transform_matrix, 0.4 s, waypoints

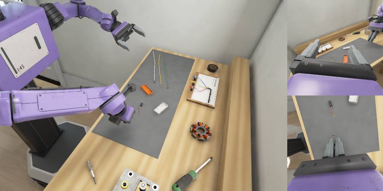R 578 -74 63, 5 40 -92, 99 -14 0, 9. L 503 262 215, 87 -48 -7, -47 -79 -39, 94. Camera 752 -468 629, -18 68 -71, 95 29 4
right matrix: 0.130 0.990 0.054 0.578 0.907 -0.141 0.397 -0.074 0.400 -0.003 -0.916 0.063; gripper: 0.009
left matrix: -0.133 -0.466 0.875 0.503 -0.376 -0.793 -0.480 0.262 0.917 -0.393 -0.069 0.215; gripper: 0.094

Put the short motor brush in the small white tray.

right matrix: 0.348 0.920 0.179 0.660 0.818 -0.392 0.421 0.031 0.458 0.000 -0.889 0.063; gripper: 0.000
left matrix: -0.133 -0.466 0.874 0.504 -0.376 -0.793 -0.480 0.262 0.917 -0.393 -0.070 0.215
